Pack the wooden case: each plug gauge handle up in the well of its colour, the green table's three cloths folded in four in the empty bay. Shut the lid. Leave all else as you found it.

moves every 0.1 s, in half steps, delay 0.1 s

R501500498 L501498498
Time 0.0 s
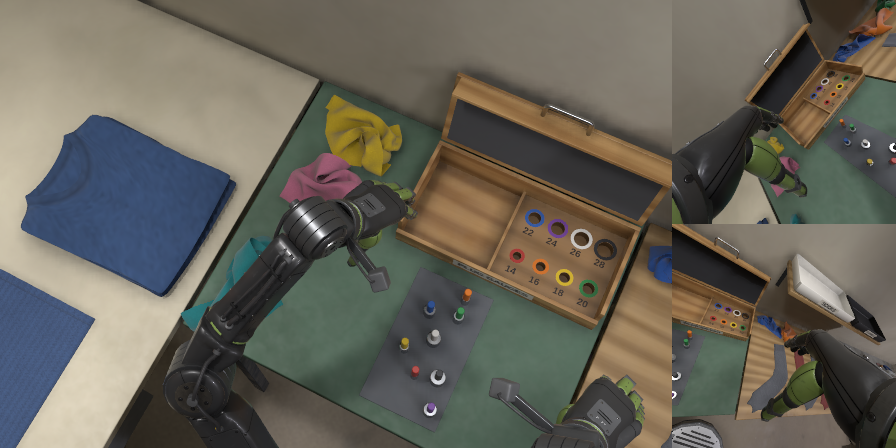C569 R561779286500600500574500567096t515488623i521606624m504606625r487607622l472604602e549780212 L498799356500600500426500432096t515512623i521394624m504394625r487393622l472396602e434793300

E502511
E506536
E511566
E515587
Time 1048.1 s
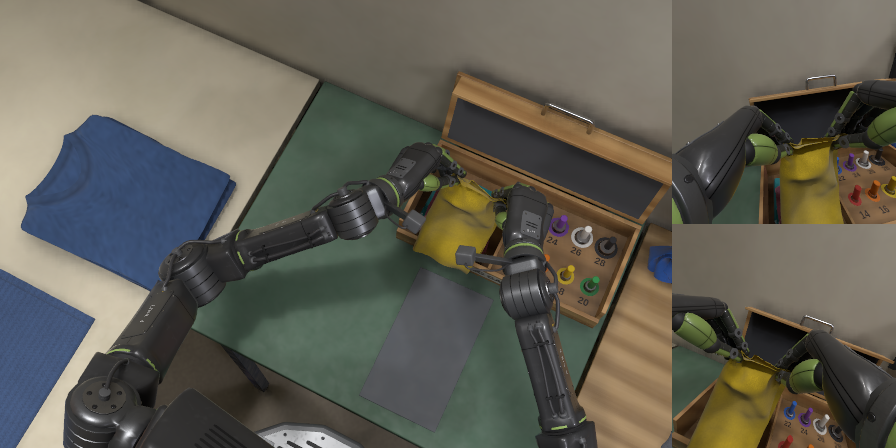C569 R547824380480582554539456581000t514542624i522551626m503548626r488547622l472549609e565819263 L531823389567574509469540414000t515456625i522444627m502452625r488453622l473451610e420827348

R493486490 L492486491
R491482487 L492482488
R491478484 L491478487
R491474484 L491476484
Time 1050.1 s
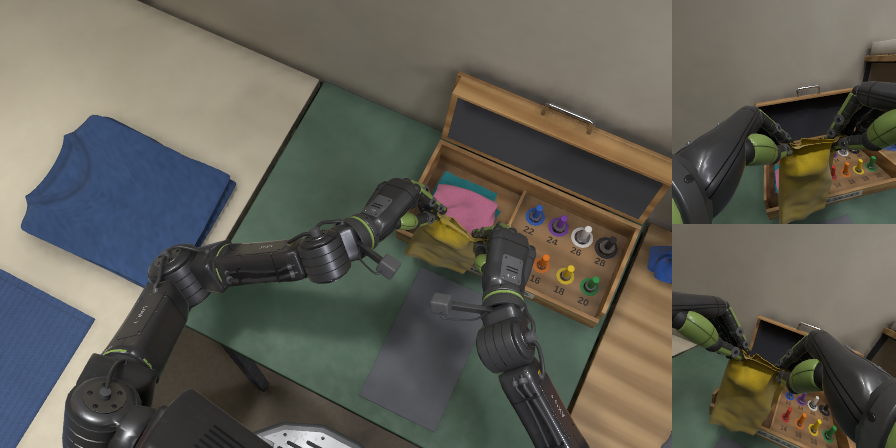C569 R536813358480582554539457581000t514542624i522551626m503548626r488547622l472549609e571816251 L520812367567574509468540414000t515456625i522444627m502452625r488453622l473451610e415829348

R485500474 L485502474
R485502474 L485500474
R485500474 L485500474
R485500474 L485502474
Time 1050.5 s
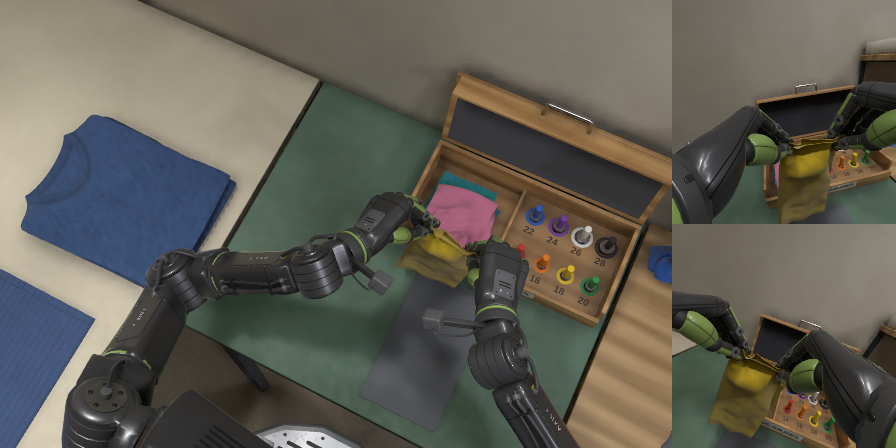C569 R534814353480582554539457581000t514542624i522551626m503548626r488547622l472549609e571817248 L518813362567574509468540414000t515456625i522444627m502452625r488453622l473451610e414831347

R485502474 L486500473
R485502474 L485500474
R485500474 L486502473e494502499
R485500474 L485502474
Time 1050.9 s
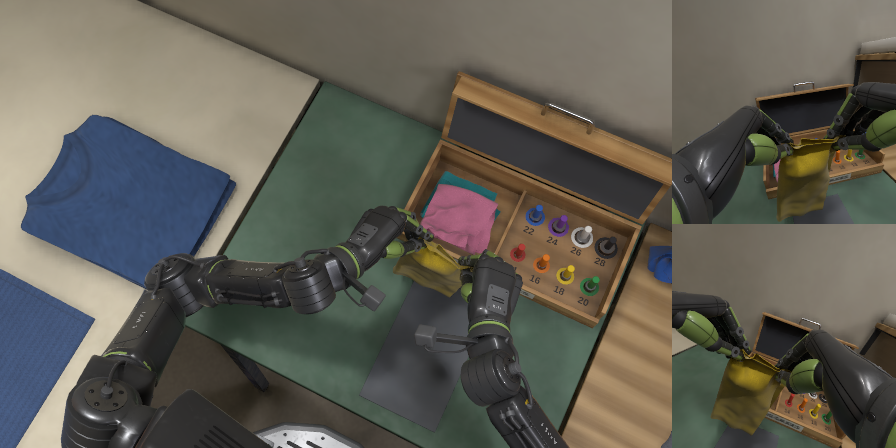C569 R531814347480582554539456581000t514542624i522551626m503548626r488547622l472549609e571817244 L515813356567574509468540414000t515456625i522444627m502452625r488453622l473451610e413833346

R485502474 L485500474
R485504474e504494485 L486504476
R485504474 L487506475
R486504476 L486506473
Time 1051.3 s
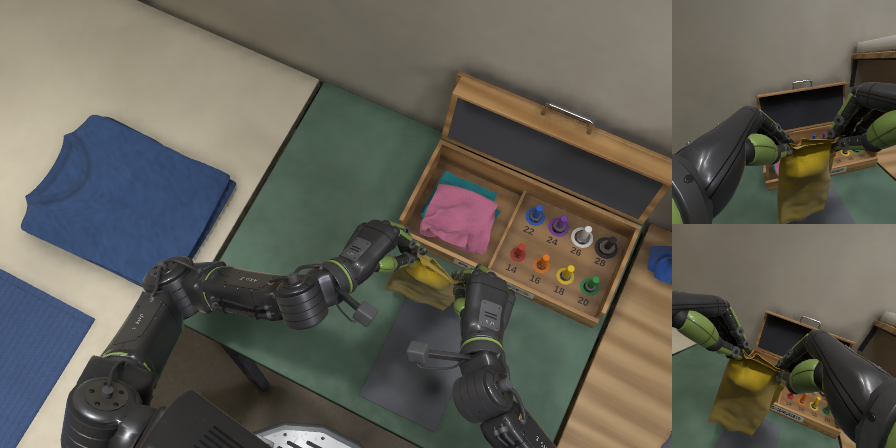C569 R528815342480582554539456581000t514542624i522551626m503548626r488547622l472549609e572817240 L512814351567574509468540414000t515456625i522444627m502452625r488453622l473451610e412834345

R486508476 L486506476
R486510476 L486508476
R484510477 L486510476
R485508479 L486510476
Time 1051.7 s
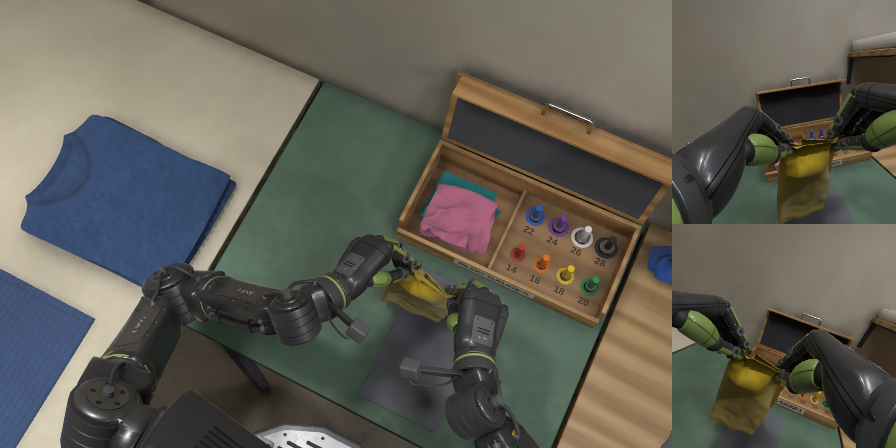C569 R526818337480582554539456581000t514542624i522551626m503548626r488547622l472549609e572817236 L509816346567574509468540414000t515456625i522444627m502452625r488453622l473451610e411837343

R488512479 L487512477
R490516482 L489514481
R492520488 L491520487e487508492
R494522495 L495524493e484506494
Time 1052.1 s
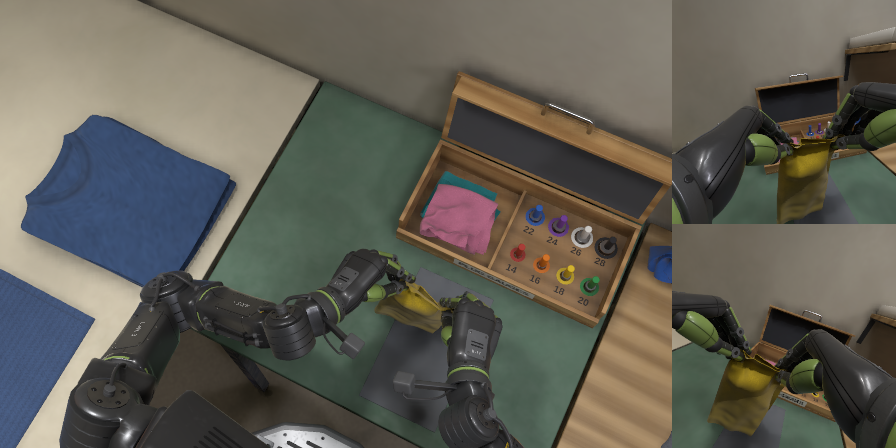C569 R524821333480582554539457581000t514542624i522551626m503548626r488547622l472549609e572818233 L507820341567574509468539414000t515456625i522444627m502452625r488453622l473451610e409840341

R498522501 L499526503
R501522509 L501524512
R506518515 L504516517
R508514519 L507514522
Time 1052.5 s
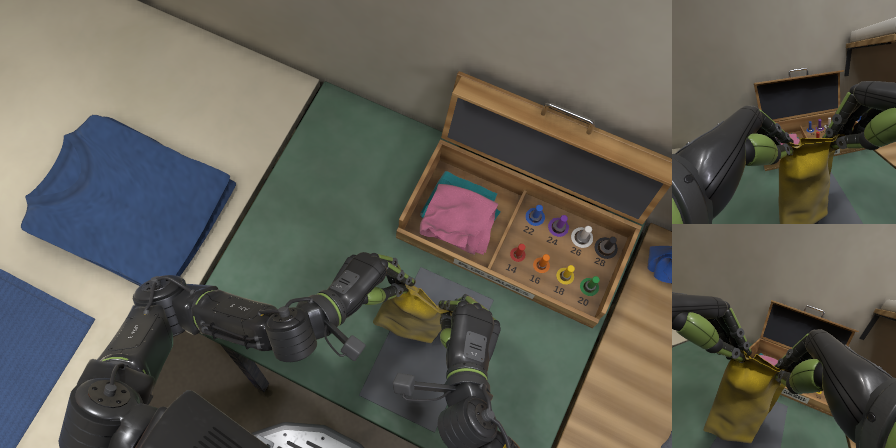C569 R524826334480582554539457581000t514542624i522551626m503548626r488547622l472549609e571820231 L508825342567574509468539414000t515456625i522444627m502452625r488453622l473451610e406841339

R507512522 L507512522
R507510522 L506512520
R509510520 L506512520
R508512519 L507512522
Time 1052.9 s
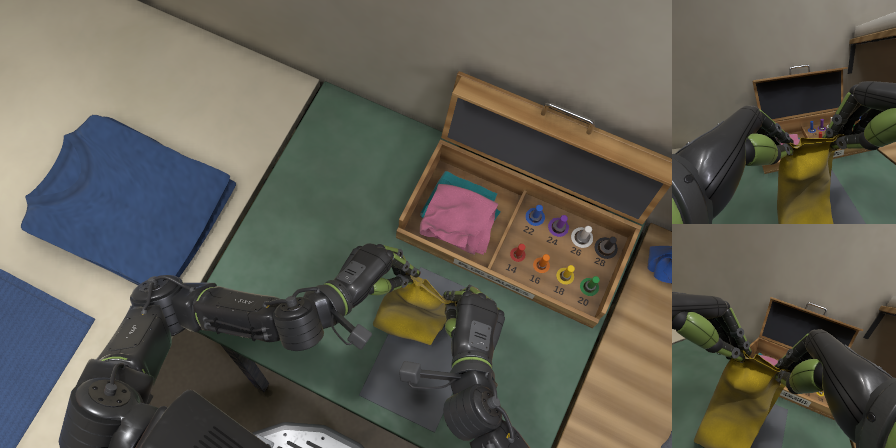C569 R527829339480582554539457581000t514542624i522551626m503548626r488547622l472549609e570822232 L510828347567574509468539414000t515456625i522444627m502452625r488453622l473451610e405841339

R506512520 L507512522
R507512522 L506512523
R509510520 L506512523e497494507
R509508520 L507510522e500492507
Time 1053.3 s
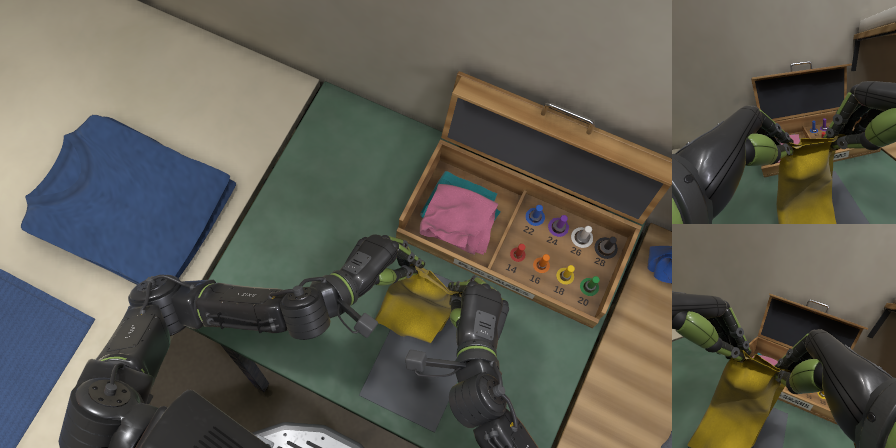C569 R529833343480582553539457581000t514542624i522551626m503548626r488547622l472549609e569823234 L513832352567574509468539414000t515456625i522444627m502452625r488453622l473451610e404841339

R509508520 L507510522
R509508520 L507510522
R509510520 L507510522
R507510522 L507508522
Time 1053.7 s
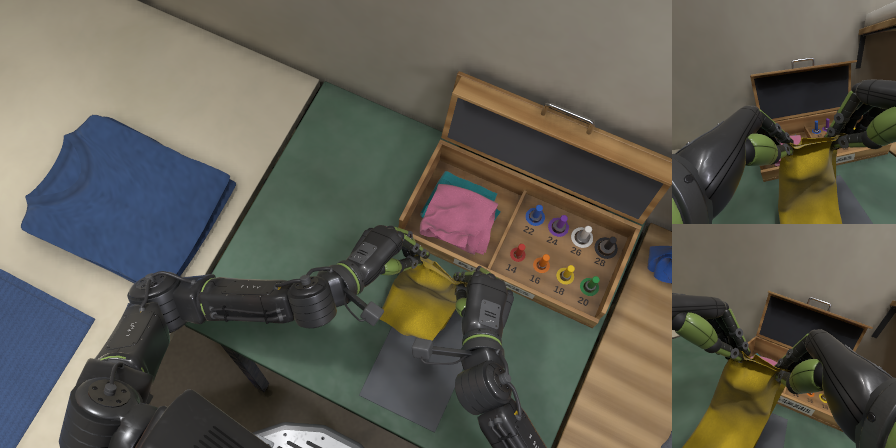C569 R531835348480582554539457581000t514542624i522551626m503548626r488547622l472549609e568825237 L515834357567574509468539414000t515456625i522444627m502452625r488453622l473451610e404840340

R507508522 L507508522
R510506522 L507508522
R510506522 L509506523
R510506522e500498517 L509504523
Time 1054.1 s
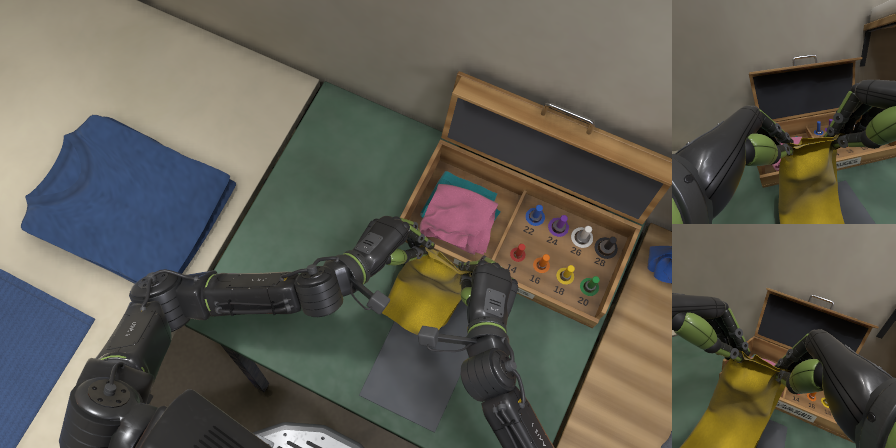C569 R534837353480582554539457581000t514542624i522551626m503548626r488547622l472549609e567826240 L518837362567574509468539414000t515456625i522444627m502452625r488453622l473451610e405840341

R510502522e501496519 L509504523
R509500523e499498520 L507502524
R509500523 L507500524
R511498524 L509500523
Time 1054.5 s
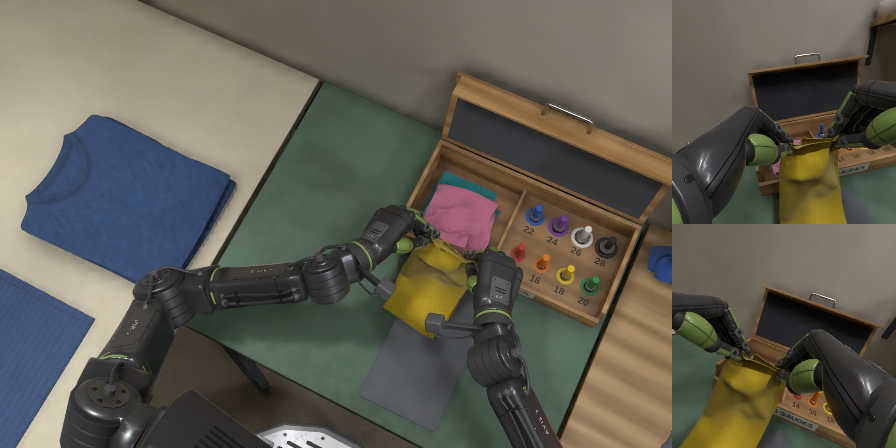C569 R537839359480582553539457581000t514542624i522551626m503548626r488547622l472549609e567826243 L520838368567574509468539414000t515456625i522444627m502452625r488453622l473451610e406839342

R509498520 L507500522
R507498517 L505500518e507488507
R506500513 L505500514e506490508
R503498508 L501500509
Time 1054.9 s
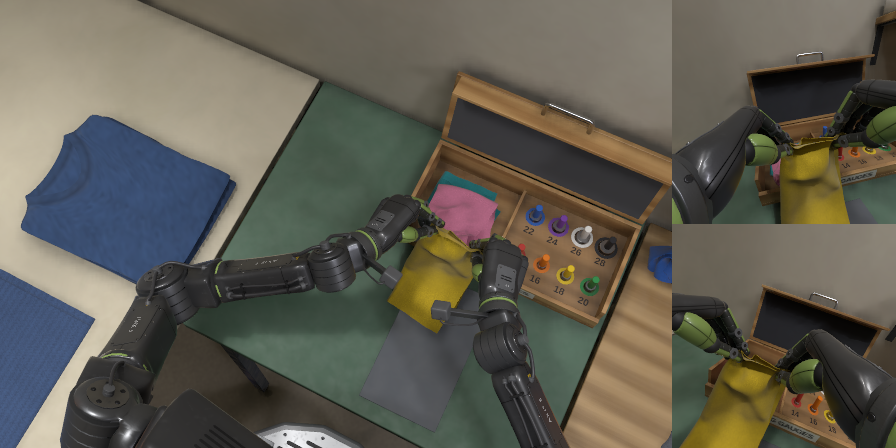C569 R539839363480582554539457581000t514542624i522551626m503548626r488547622l472549609e567825247 L523838372567574509468539414000t515456625i522444627m502452625r488453622l473451610e408837343

R499498503 L499498503
hold
hold
hold
hold
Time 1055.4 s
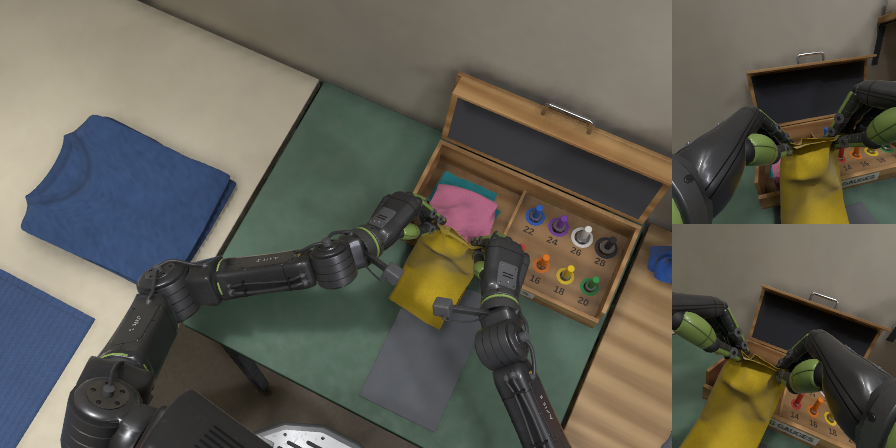C569 R540839364480582554539457581000t514542624i522551626m503548626r488547622l472549609e566825248 L523838373567574509468539414000t515456625i522444627m502452625r488453622l473451610e409836344

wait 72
R498498501 L498498501
R501498504 L501500504
R503498508 L503500508
R504498509 L502498511
R505498511 L503498512500498500500
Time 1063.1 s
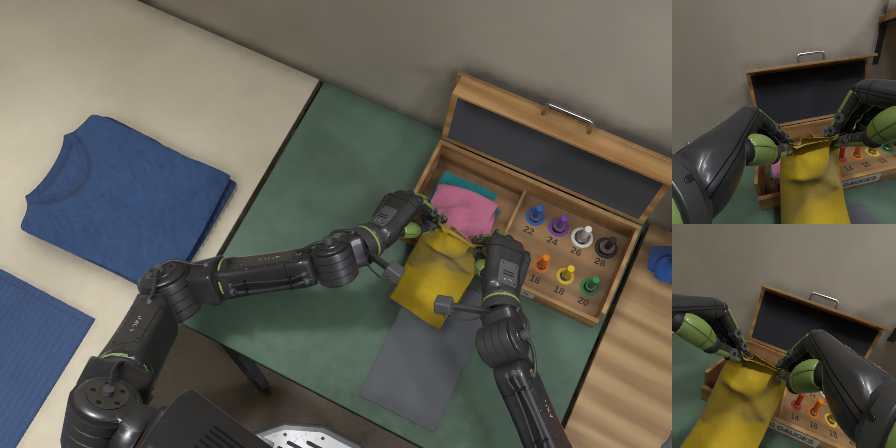C569 R540839365480582554539457581000t514542624i522551626m503548626r488547622l472549609e566825249 L524839374566574509468539414000t515456625i522444627m502452625r488453622l473451610e409836344

R505498514 L503500515
R505500514 L504498517
R505498514 L504498517
R507496514 L505498514
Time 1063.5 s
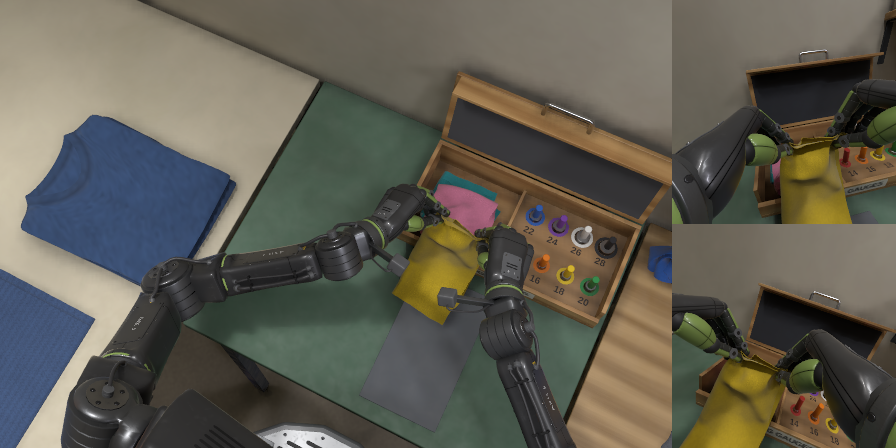C569 R542840369480582553539457581000t514542624i522551626m503548626r488547622l472549609e566825251 L525839378566574509468539414000t515456625i522444627m502452625r488453622l473451610e411835344

R507498514 L505500514
R507498514 L506498515
R505496514 L506496515
R505494514 L503496515
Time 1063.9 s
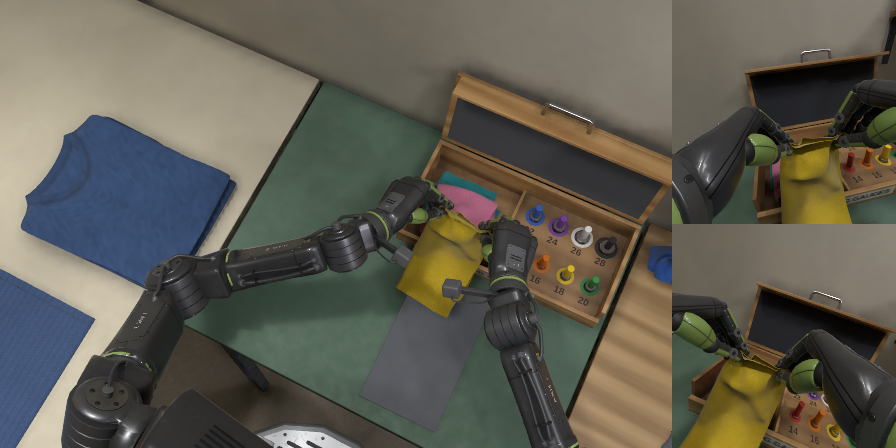C569 R544840372480582553539457581000t514542624i522551626m503548626r488547622l472549609e565825254 L527839381566574509468539414000t515456625i522444627m502452625r488453622l473451610e413834345

R505496514 L503496515
R506496515 L505496514
R506494513 L504496517
R505494511 L505496514
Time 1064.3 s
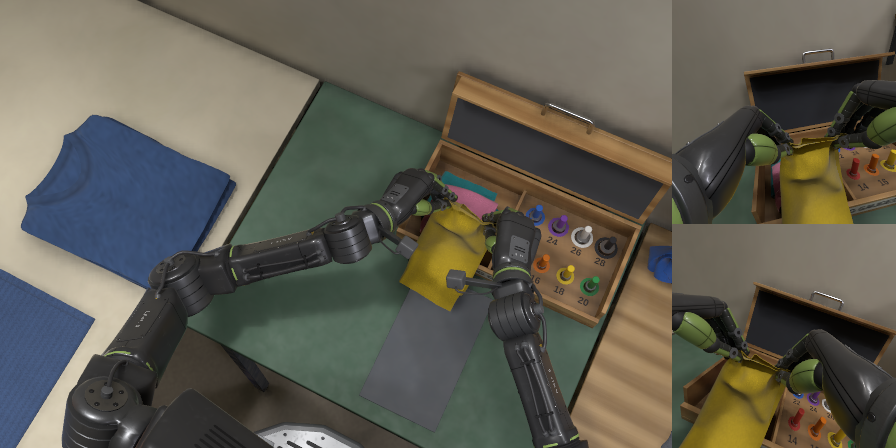C569 R545840375479582553539457581000t514542624i522551626m503548626r488547622l472549609e565824257 L529839384566574509468539414000t515456625i522444627m502452625r488453622l473451610e414833346

R504496509 L503496512
R503496508 L501496509
R501496504 L499498506
R499496503
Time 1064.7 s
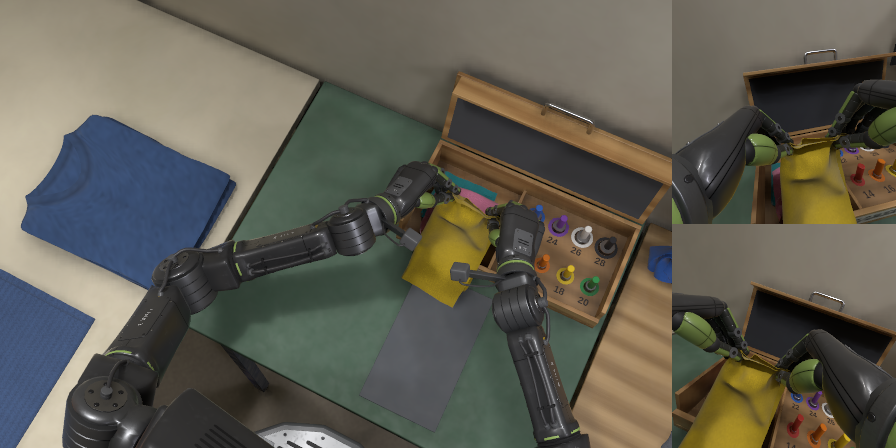C569 R547840378480582553539457581000t514542624i522551626m503548626r488547622l472549609e565823259 L531838387566574509468539414000t515456625i522444627m502452625r488453622l473451610e416831346

hold
hold
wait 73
L498496501
R500496500
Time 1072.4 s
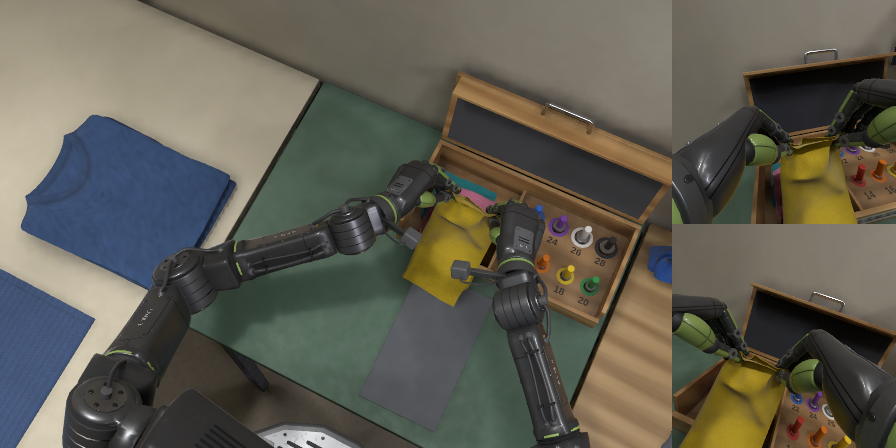C569 R547839379480582554539457581000t514542624i522551626m503548626r488547622l472549609e564823259 L531838388566574510468539414000t515456625i522444627m502452625r488453622l473451610e416831346

R501496504 L499496503
R501496504 L500496507e503490505
R502494506 L501496509e505488507
R503494508 L501494509
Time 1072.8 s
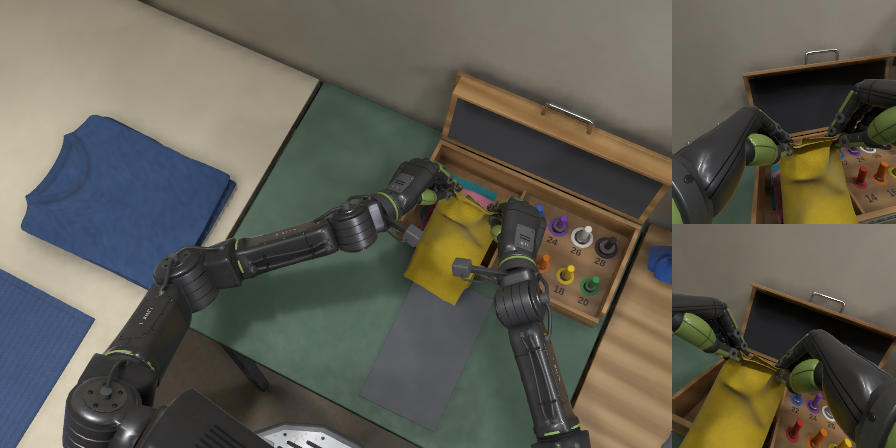C569 R547839380480582554539457581000t514542624i522551626m503548626r488547622l472549609e564823260 L531838389566574509468539414000t515456625i522444627m502452625r488453622l473451610e417830347

R503496508 L501496509
R503494508502500499500 L501496509
R503492508 L501494509499500498500
R502492506 L501492509
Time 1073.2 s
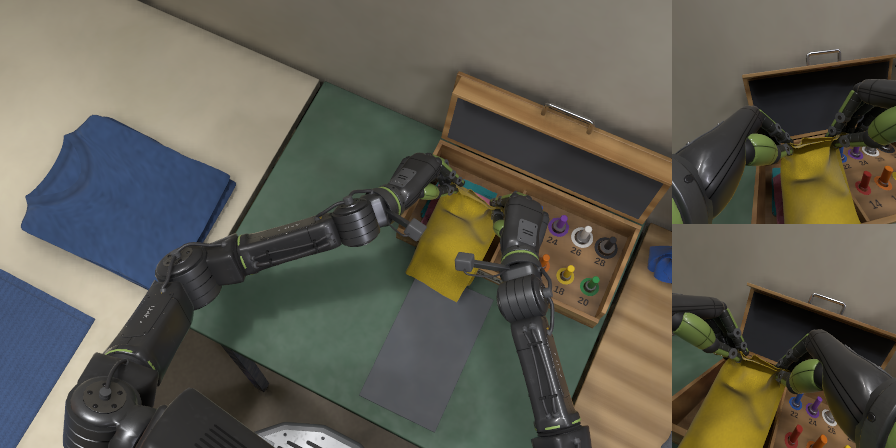C569 R548839382480582554539456581000t514542624i522551626m503548626r488547622l472549609e564822262 L532838391566574509468539414000t515456625i522444627m502452625r488453622l473451610e418829348

R502492506 L500492507
R502492506 L502492506
R502490506 L502492506
R502490506 L500490507
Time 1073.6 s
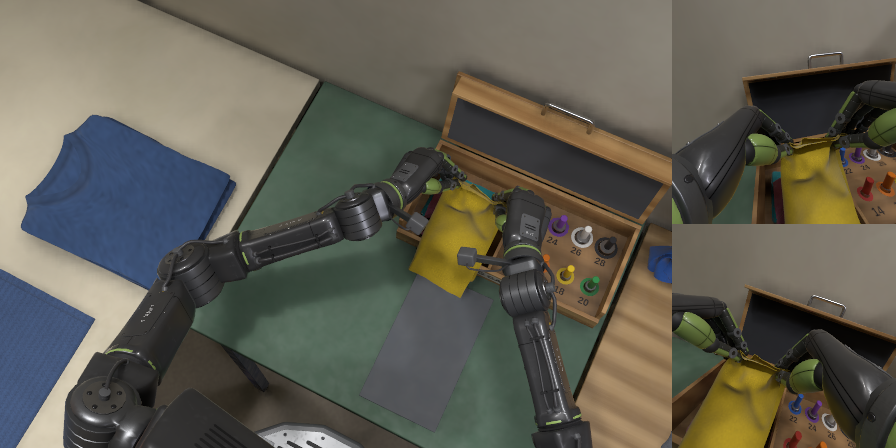C569 R549838384480582554539456581000t514542624i522551626m503548626r488547622l472549609e564821263 L533836393567574509468539414000t515456625i522444627m502452625r488453622l473451610e419827348

R501488504 L499488506
R501488504 L499488506
R501488504 L501490504
R501488504 L501490504
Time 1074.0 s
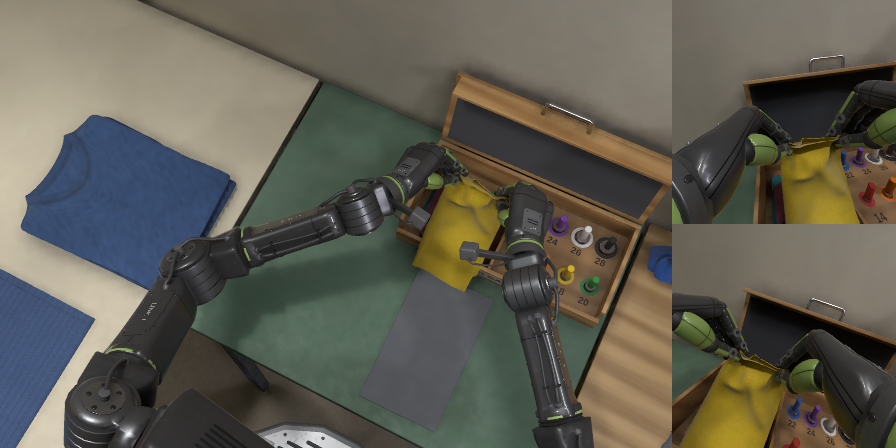C569 R550836386480582554539456581000t514542624i522551626m503548626r488547622l472549609e564820265 L534835395567574509468539414000t515456625i522444627m502452625r488453622l473451610e420826349

R499488503 L499490506
R499490503 L499490506
R500492500 L499492503
R500494500 L498494501
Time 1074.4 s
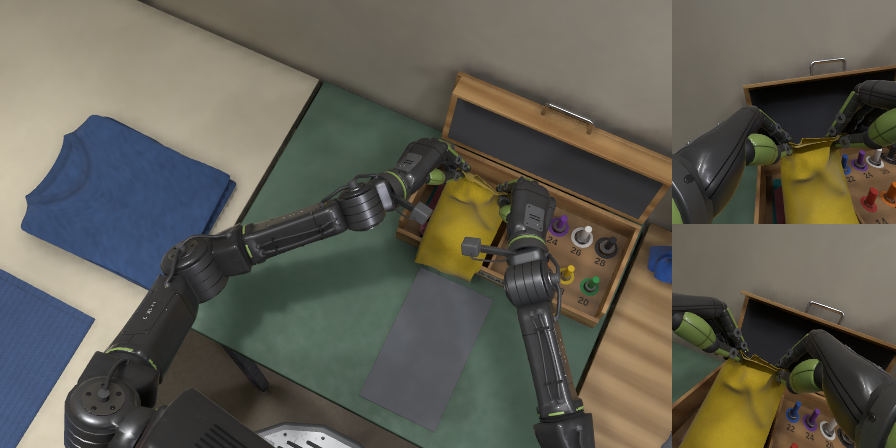C569 R551834387480582554539456581000t514542624i522551626m503548626r488547622l472549609e564819266 L535833396567574509468539414000t515456625i522444627m502452625r488453622l473451610e421825350

R499494498
hold
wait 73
R497496499 L497496499
R498496501 L497496502
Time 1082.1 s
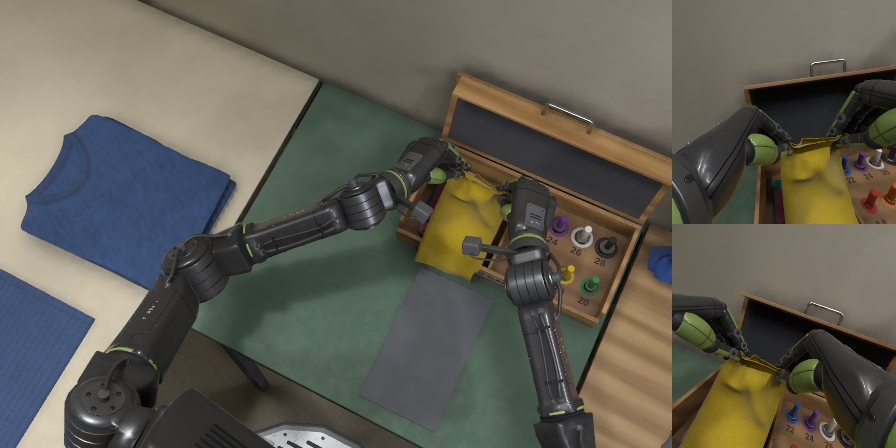C569 R551834387480582554539456581000t514542624i522551626m503548626r488547622l472549609e564819266 L535833396567574509468539414000t515456625i522444627m502452625r488453622l473451610e421824350

R499496503 L497494502
R498494504 L498494504
R498494504 L499494506
R499494506 L499494506
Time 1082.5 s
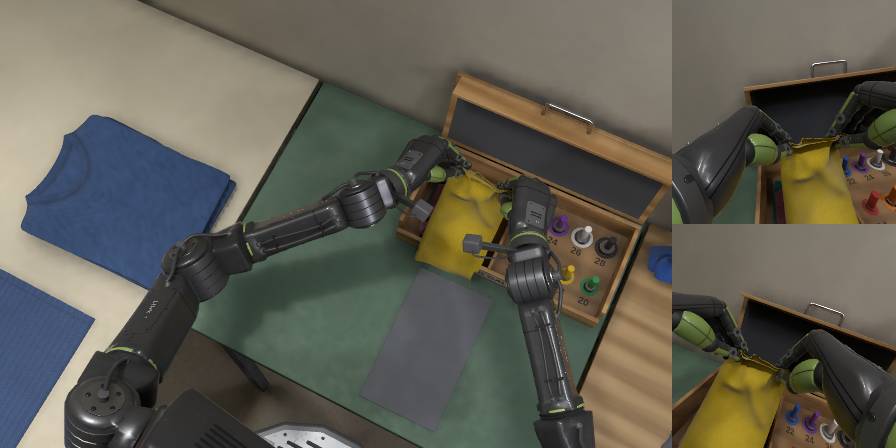C569 R551834388480582554539456581000t514542624i522551626m503548626r488547622l472549609e564819267 L535832397567574509468539414000t515456625i522444627m502452625r488453622l473451610e422824350

R500492507 L499494506
R499492506 L499494506
R501494504e501488509 L499492506
R501492504 L498490504
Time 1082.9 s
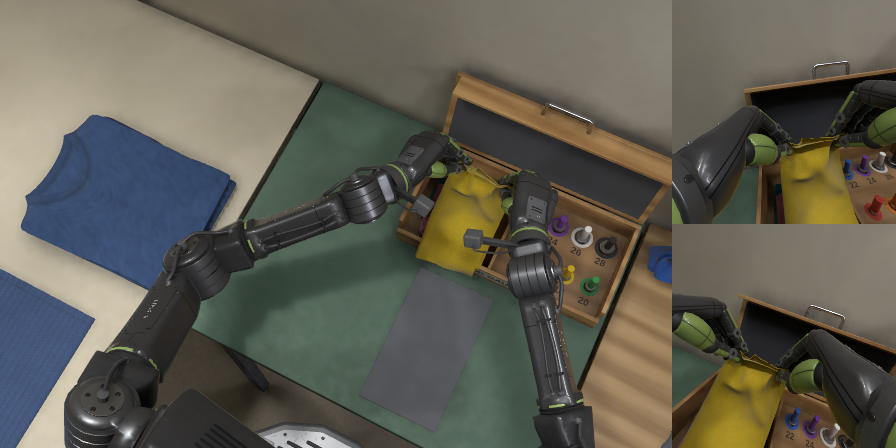C569 R552833390480582554539456581000t514542624i522551626m503548626r488547622l472549609e563818269 L535832398567574509468539414000t515456625i522444627m502452625r488453622l473451610e422823350

R499490503 L498490504
R499490503 L498492504
R499490503 L498490504
R499490503 L499490503
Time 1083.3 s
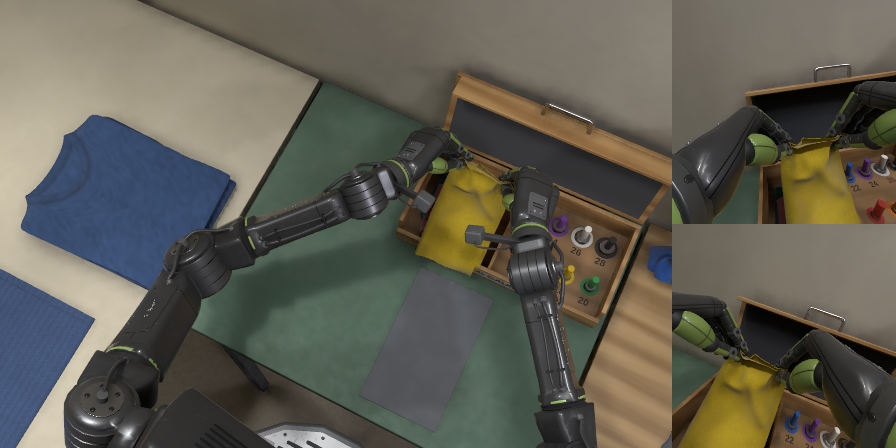C569 R552832391480582554539456581000t514542624i522551626m503548626r488547622l472549609e563816270 L536830400567574509468539414000t515456625i522444627m502452625r488453622l473451610e423821351

R498490501 L499492503
R498490501 L498492501
R498492501 L498492501
hold
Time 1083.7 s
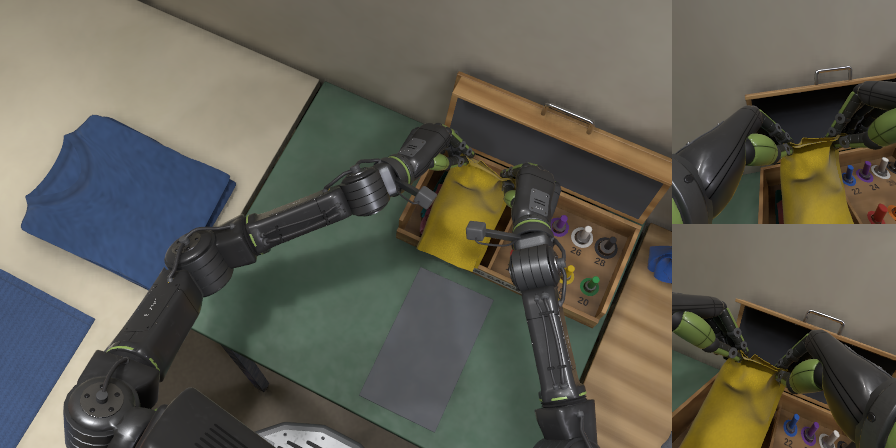C569 R552830392480582554539456581000t514542624i522551626m503548626r488547622l472549609e563815271 L536829400567574509468539414000t515456625i522444627m502452625r488453622l473451610e424820351

R499496498 L497496499
hold
hold
hold
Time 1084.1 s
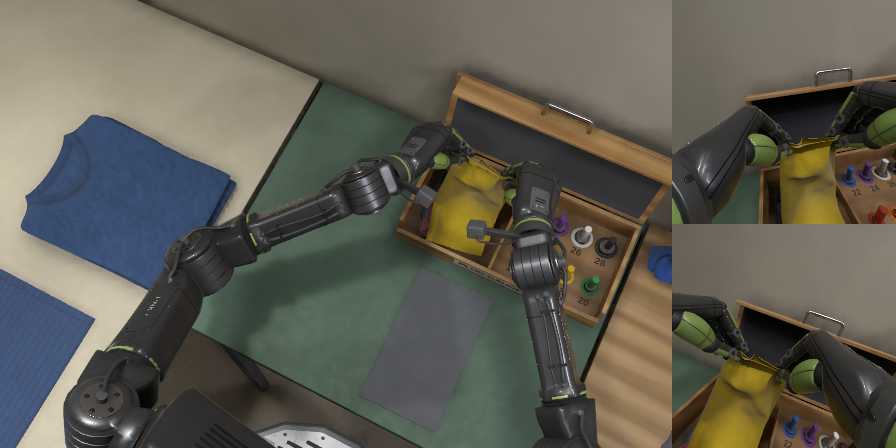C569 R553830392480582554539456581000t514542624i522551626m503548626r488547622l472549609e563815271 L536828401567574509468539414000t515456625i522444627m502452625r488453622l473451610e424820351

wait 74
R496498498
R497500499 L496502501
R497504499 L496504501
R498506501 L497508502
R498508501 L497508502
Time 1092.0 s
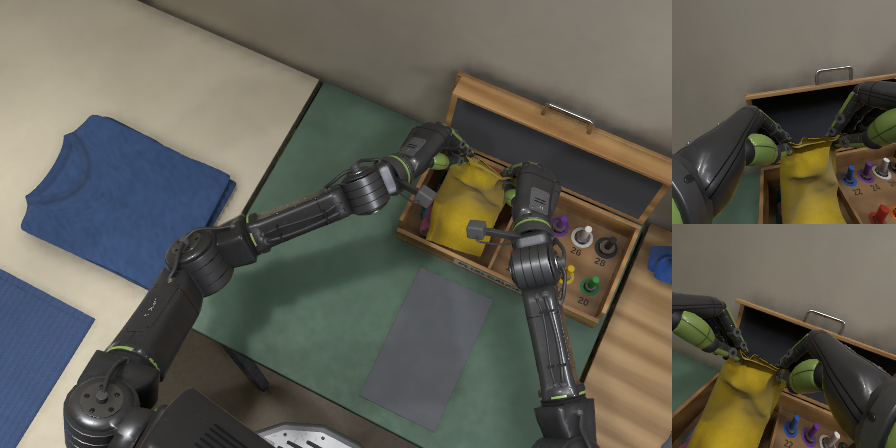C569 R552831392480582554539456581000t514542624i522551626m503548626r488547622l472549609e563815271 L536829401567574509468539414000t515456625i522444627m502452625r488453622l473451610e424820351

R498508501 L497508502
R498506501 L497508502502502499500
R498506501 L497508502
R497508502499498498500 L497510502
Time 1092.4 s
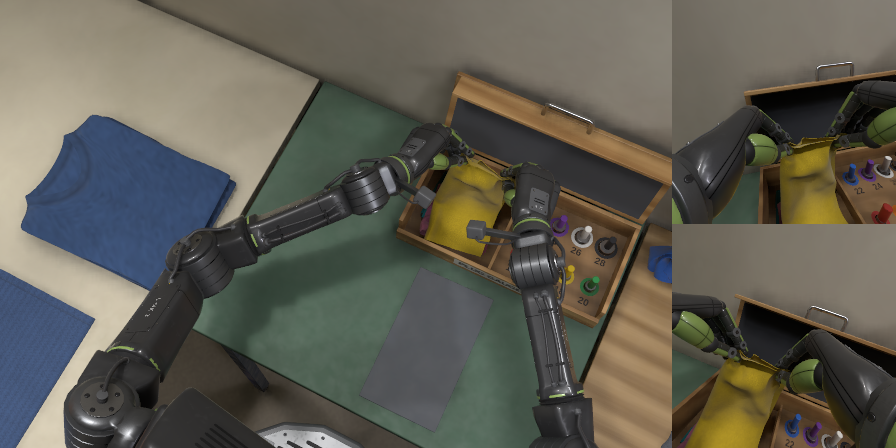C569 R553833393480582554539456581000t514542624i522551626m503548626r488547622l472549609e562816272 L536832402567574509468540414000t515456625i522444627m502452625r488453622l473451610e424821351

R498508501 L497510502
R498506501500500500500 L497510502
R498508501 L497508502
R498508501 L498508501
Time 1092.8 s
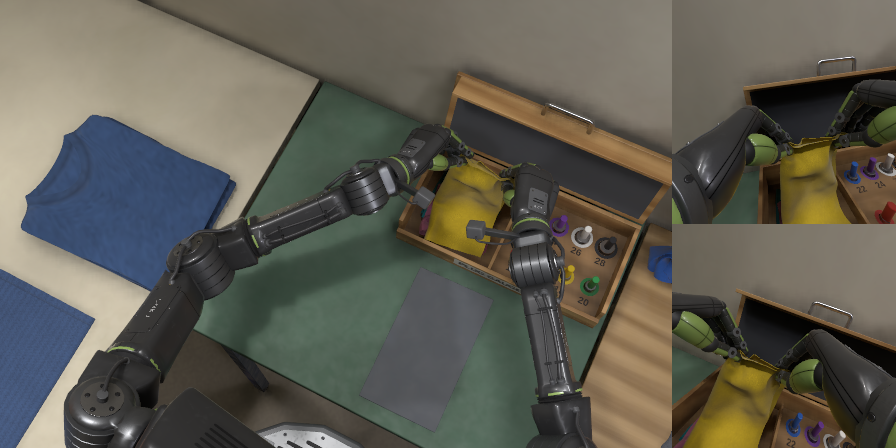C569 R553835394480582553539457581000t514542624i522551626m503548626r488547622l472549609e562816272 L536834403567574509468540414000t515456625i522444627m502452625r488453622l473451610e424822350

R497508499 L498508501
R497508499 L497508502e504494502
R500508500 L497508502
R500508500 L497508502501500502500
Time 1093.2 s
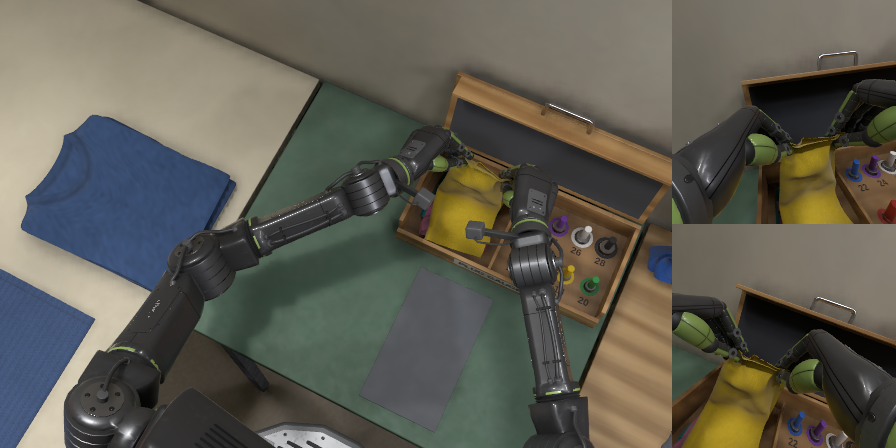C569 R553838394480582553539457581000t514542624i522551626m503548626r488547622l472549609e561817273 L537836403567574509468540414000t515456625i522444627m502452625r488453622l473451610e424822350

R498508501 L498510501
R498508501 L498508501
R500508500 L498508501
R500506500 L498508501
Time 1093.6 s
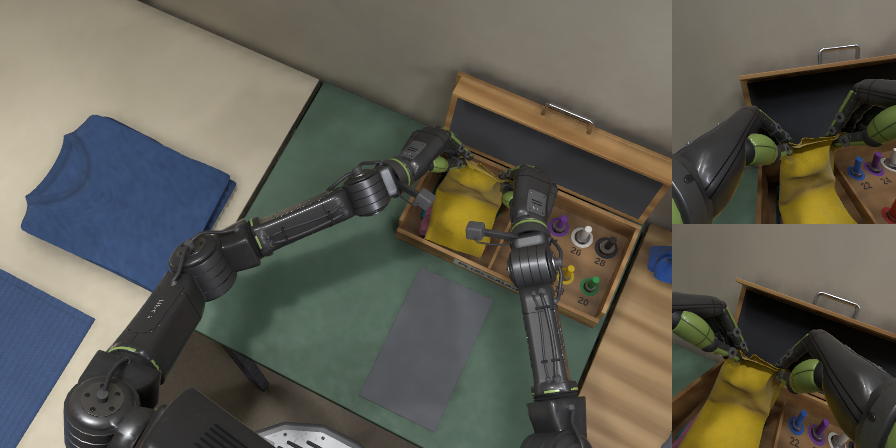C569 R553840395480582553539457581000t514542624i522551626m503548626r488547622l472549609e560818273 L537839404566574509467540414000t515456625i522444627m502452625r488453622l473451610e425822350

R498506501 L498508501
R497508499 L498510501
R499508498 L498508501
R500508500 L497508499
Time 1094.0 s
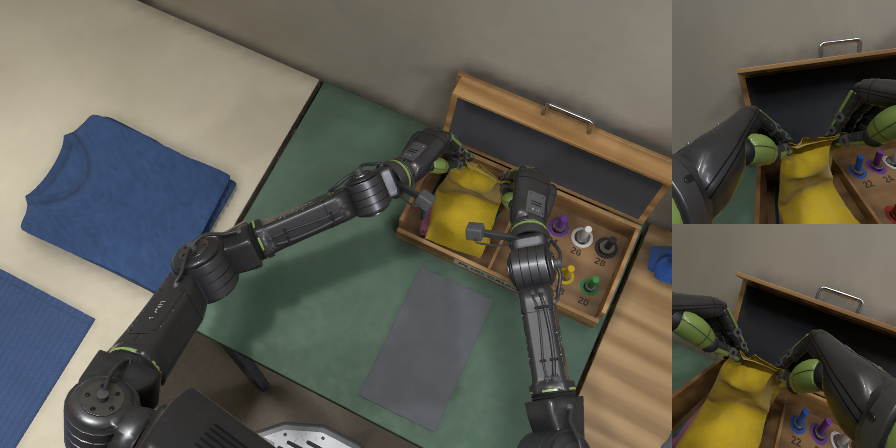C569 R553843396480582553539457581000t514542624i522551626m503548626r488547622l472549609e560819274 L537841405566574509467540414000t515456625i522444627m502452625r488453622l473451610e426823349

R499508498 L496508501
R499508498 L496510501
R499508498 L497510499
R499508498 L497510499
